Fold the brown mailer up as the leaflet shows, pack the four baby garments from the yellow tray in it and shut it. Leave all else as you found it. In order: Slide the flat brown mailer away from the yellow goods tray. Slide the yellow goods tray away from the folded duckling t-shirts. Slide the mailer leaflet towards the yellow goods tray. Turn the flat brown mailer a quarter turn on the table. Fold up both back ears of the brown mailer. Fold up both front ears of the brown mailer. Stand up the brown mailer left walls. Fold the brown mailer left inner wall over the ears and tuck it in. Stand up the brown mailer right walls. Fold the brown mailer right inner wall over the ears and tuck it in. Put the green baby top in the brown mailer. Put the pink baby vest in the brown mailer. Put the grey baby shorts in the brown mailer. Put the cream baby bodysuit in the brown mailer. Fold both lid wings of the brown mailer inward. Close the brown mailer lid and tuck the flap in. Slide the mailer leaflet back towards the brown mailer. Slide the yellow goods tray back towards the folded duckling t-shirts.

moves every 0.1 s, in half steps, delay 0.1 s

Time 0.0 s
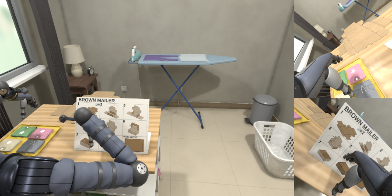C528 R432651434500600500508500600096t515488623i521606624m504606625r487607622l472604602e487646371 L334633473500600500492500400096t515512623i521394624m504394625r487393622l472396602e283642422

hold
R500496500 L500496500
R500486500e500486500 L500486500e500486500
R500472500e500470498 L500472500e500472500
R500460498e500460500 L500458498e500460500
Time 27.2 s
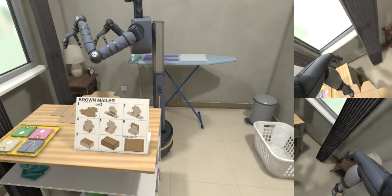C528 R387595720500600500400500500096t515488623i521606624m504606625r487607622l472604602e449590780 L355577619500600500600500500096t515512623i521394624m504394625r487393622l472396602e413586572

B561499516
B557499515
B550499514
B540499514
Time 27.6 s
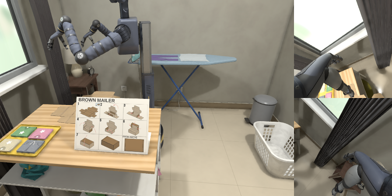C528 R354595713500600500400500495096t515488623i521606624m504606625r487607622l472604602e410590776 L328577611500600500600500505096t515512623i521394624m504394625r487393622l472396602e385586567

B529499510
B518499508
hold
B500499507
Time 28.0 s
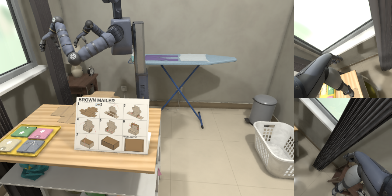C528 R345595710501600500400501493096t515488623i521606624m504606625r487607622l472604602e399590774 L320577608500600500600500507096t515512623i521394624m504394625r487393622l472396602e378586565

B499499513
B500499521
B500499528
R496502496 B500499535
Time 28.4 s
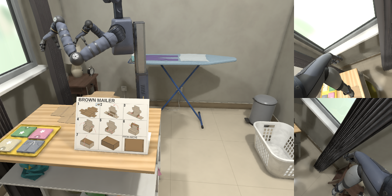C528 R343595704500600500401500487096t515488623i521606624m504606625r487607622l472604602e393590770 L324577600500600500599500513096t515512623i521394624m504394625r487393622l472396602e384586560

L501500496 B500499542
B500499549
R502498499 B500499555
B500499560
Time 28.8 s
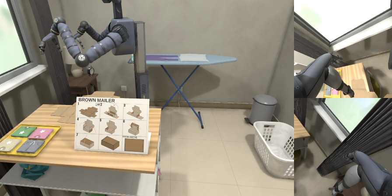C528 R338595689500600500403500475096t515488623i521606624m504606625r487607622l472604602e382590763 L332577584500600500597500525096t515512623i521394624m504394625r487393622l472396602e394586553

B500499565
B500499569
R502498499 L502500499 B500499573
B500499576
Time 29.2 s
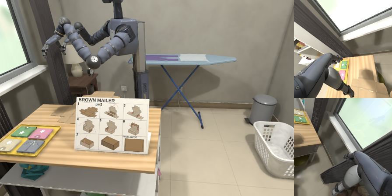C528 R333595660500600500412500453096t515488623i521606624m504606625r487607622l472604602e357590739 L352577556500600500588500547096t515512623i521394624m504394625r487393622l472396602e423586539

B500499579
R502500499 L502500499 B501499581
B501499582
B500499583
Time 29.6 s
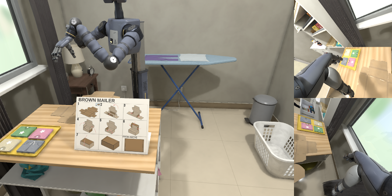C528 R336595628500600500426500433096t515488623i521606624m504606625r487607622l472604602e340590711 L380577533500600500574500567096t515512623i521394624m504394625r487393622l472396602e452586534

B500499583
B501499582
B501499580
B501499578
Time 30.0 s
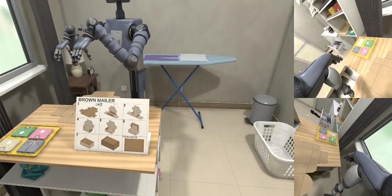C528 R348595599500600500445500417096t515488623i521606624m504606625r487607622l472604602e330590680 L414577517500600500555500583096t515512623i521394624m504394625r487393622l472396602e483586536

B501499574
B501499570
B500499566
B500499561
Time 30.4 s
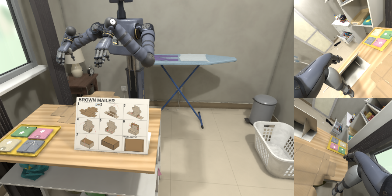C528 R363595575500600500464500407096t515488623i521606624m504606625r487607622l472604602e328590651 L445577510500600500536500593096t515512623i521394624m504394625r487393622l472396602e509586544

B501499555
B501498549
L496500499 B501498544
R497500501 B501498537
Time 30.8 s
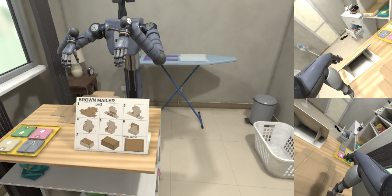C528 R375595563500600500477500403096t515488623i521606624m504606625r487607622l472604602e330590635 L466577509500600500523500597096t515512623i521394624m504394625r487393622l472396602e522586550

B501498530
B501498523
R499500502 L497498501 B501498515
hold
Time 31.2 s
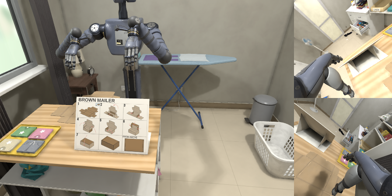C528 R383595555500600500486500401096t515488623i521606624m504606625r487607622l472604602e333590621 L479577510500600500514500599096t515512623i521394624m504394625r487393622l472396602e533586557

R497500501 L497500501
hold
hold
hold
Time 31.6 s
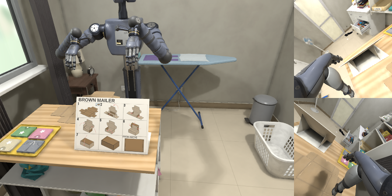C528 R383595555500600500486500401096t515488623i521606624m504606625r487607622l472604602e333590621 L478577510500600500514500599096t515512623i521394624m504394625r487393622l472396602e533586557

R502500501
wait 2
B500500500
R500504500 L500504500
R500514500e500514500 L500514500e500514500
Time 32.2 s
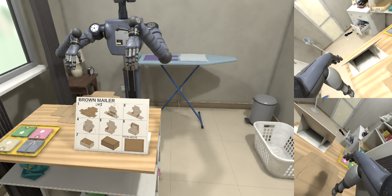C528 R383595555500600500486500401096t515488623i521606624m504606625r487607622l472604602e333590621 L479577510500600500514500599096t515512623i521394624m504394625r487393622l472396602e533586557

R500526500e501528498 L500526500e500528500
R500536500e500538500 L500538500e500538500
R500546500e500542504 L500546500e501544503
R500550500e499544506 L500550500e502546504
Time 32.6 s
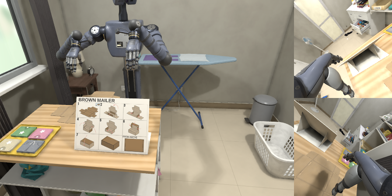C528 R383601555500600500486500401096t515488623i521606624m504606625r487607622l472604602e333598622 L478584510500600500514500599096t515512623i521394624m504394625r487393622l472396602e533594557

R500544500e499540502 L502544501e502542501
R500542500e500540500 L502542501e500542500
R500542500e500542500 L500542500e500542500
R500540500e500542500 L500542500e500542500
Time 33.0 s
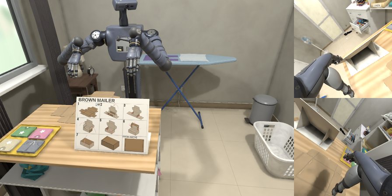C528 R383612555500600500486500401096t515488623i521606624m504606625r487607622l472604602e332607622 L479594510500600500514500599096t515512623i521394624m504394625r487393622l472396602e533604558

R500540500e500542500 L500540500e500540500
R502538501e501540498 L500536500e498538499
R502538501e501538498 L500536500e498538499
R500536500e500538500 L500538500e500538500
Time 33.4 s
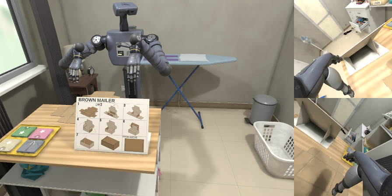C528 R383620555500600500486500401096t515488623i521606624m504606625r487607622l472604602e333614622 L479602510500600500514500599096t515512623i521394624m504394625r487393622l472396602e533610558

R500536500e500538500 L500538500e500538500
R500538500e500538500 L502538501e500538500
R500538500e498538499 L502536501e500538500
R500538500e500540500 L500538500e500538500
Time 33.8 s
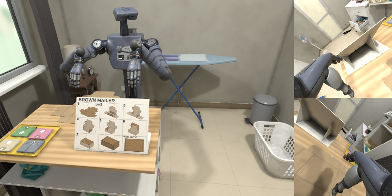C528 R383629555500600500486500401096t515488623i521606624m504606625r487607622l472604602e333624622 L479611510500600500514500599096t515512623i521394624m504394625r487393622l472396602e533621558

R500536500e501538498 L500536500e500536500
R500528500e500534493 L499528502e498532496
R500514500e501522491 L499514502e496518495
L500504500
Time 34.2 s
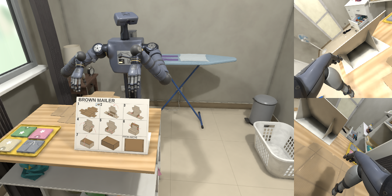C528 R383636555500600500486500401096t515488623i521606624m504606625r487607622l472604602e333631621 L479618510500600500514500599096t515512623i521394624m504394625r487393622l472396602e533627557

hold
hold
hold
hold
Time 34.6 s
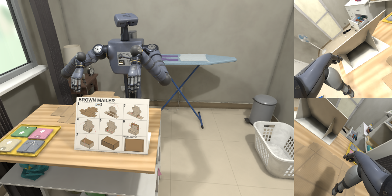C528 R383636555500600500486500401096t515488623i521606624m504606625r487607622l472604602e333631621 L479618510500600500514500599096t515512623i521394624m504394625r487393622l472396602e533627557

E494502
E474507
E444514
E411522
E382530
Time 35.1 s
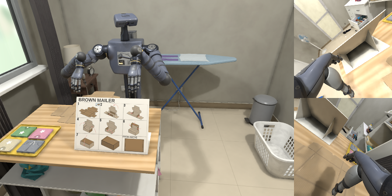C528 R383636555500600500486500401096t515488623i521606624m504606625r487607622l472604602e333631621 L479618510500600500514500599096t515512623i521394624m504394625r487393622l472396602e533627557

E361535
E349538
E349538
R500500502 E359535
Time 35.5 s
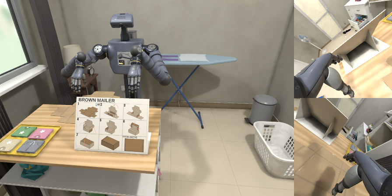C528 R383636555500600500486500401096t515488623i521606624m504606625r487607622l472604602e333631621 L479618510500600500514500599096t515512623i521394624m504394625r487393622l472396602e533627557

E379530
E408523
E443515
hold
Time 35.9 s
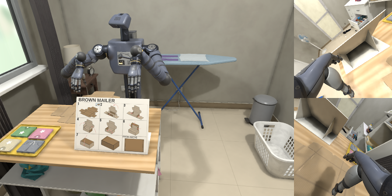C528 R383636555500600500486500401096t515488623i521606624m504606625r487607622l472604602e333631621 L479618510500600500514500599096t515512623i521394624m504394625r487393622l472396602e533627557

hold
hold
hold
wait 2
R480512483497500500500 L480516520497516503500e518506507
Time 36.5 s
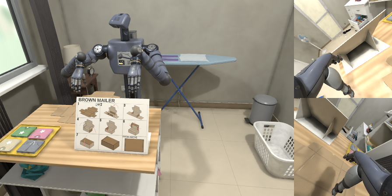C528 R383636555500600500486500401096t515488623i521606624m504606625r487607622l472604602e333631621 L479618510500600500514500599096t515512623i521394624m504394625r487393622l472396602e533627557

R462522468494500500500 L459534538496530504500e537510514
R453526462493500501500 L452542548496536504500e542506517
R453526462493498501500 L451542550496536504500e540506517
R453526462493500501500 L452544548496536507500e525516517
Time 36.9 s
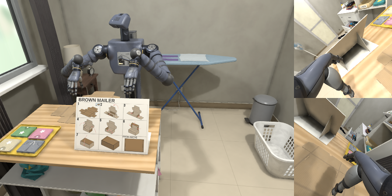C528 R377640550500600497486497401096t515488623i521606624m504606625r487607622l472604602e331631627 L471624516498600497532503595096t515512623i521394624m504394625r487393622l472396602e539629559

R453526462493500501500 L452544545496536507500
R453526462493500501500 L452542545496538507500
R453526462492500503500 L451542547497538506500
R455526463490500501500 L452542548496536504500
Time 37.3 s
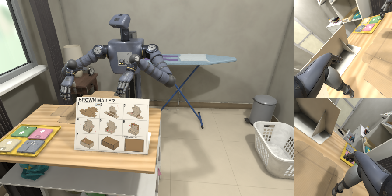C528 R365646540499600492487491401096t515488623i521606624m504606625r487607622l472604602e330632632 L459635528492600495559509580096t515512623i521394624m504394625r487393622l472396602e542636564

R455524461492500500500 L453540547494536506500
R455526461493500501500 L452540545496536507500
R456526462493498501500 L453542544496536507500
R455526463493498501500 L452542545494536506500
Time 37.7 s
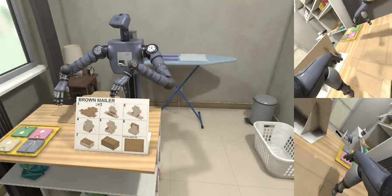C528 R355652531498599486487486402096t515488623i521606624m504606625r487607622l472604602e331634633 L448644538486599495578514561096t515512623i521394624m504394625r487393622l472396602e541643568

R453526462493500501500 L453542547496536504500
R453526462493500501500 L453542547497536506500
R456526462493500501500 L453542544496536507500
R457528463493500501500 L453542544494536506500
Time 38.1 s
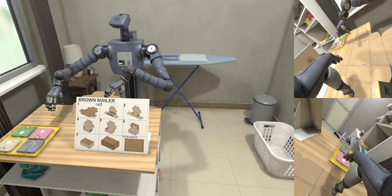C528 R345658522498598481488481403096t515488623i521606624m504606625r487607622l472604602e332636631 L438653548481598496591519536096t515512623i521394624m504394625r487393622l472396602e538648572

R459532465493500501500 L453546544494534506500
R467544473493500501500 L459560538497530506500
R479550484 L468570530499524504500
R492532494 L483546517499514501500
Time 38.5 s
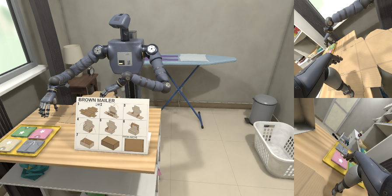C528 R337666515497597477488477403096t515488623i521606624m504606625r487607622l472604602e335639629 L428665557477597498596523512096t515512623i521394624m504394625r487393622l472396602e535653575

R499510499 L496514507
R500500500 L501500501
hold
hold
